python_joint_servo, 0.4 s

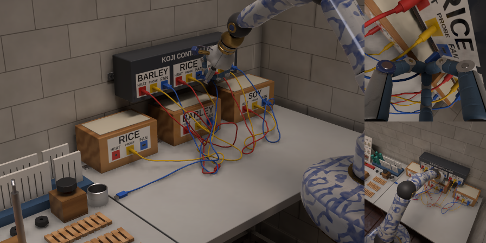R joints 9 36 7 87 -11 22 65, 725 -47 1002, 59 -4 -81, 39 -86 33, 1, tips 0 -7 134, 6 4 131, -8 7 134. Torso joints 535. Base. Camera -499 1107 1548, 70 -60 -38, -65 -76 -1
arm.servo_j([0.154, 0.626, 0.123, 1.513, -0.192, 0.383, 1.131])
arm.gripper.move(0.001)
arm.move_thumb(0.000, -0.007, 0.134)
arm.move_index(0.006, 0.004, 0.131)
arm.move_middle(-0.008, 0.007, 0.134)
torso.move(0.535)
base.move(0.000, 0.000, 0.000)

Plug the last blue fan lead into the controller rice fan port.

arm.servo_j([0.113, 0.661, 0.084, 1.449, -0.207, 0.413, 1.164])
arm.gripper.move(0.000)
arm.move_thumb(0.000, 0.002, 0.128)
arm.move_index(-0.002, -0.001, 0.125)
arm.move_middle(0.002, -0.002, 0.125)
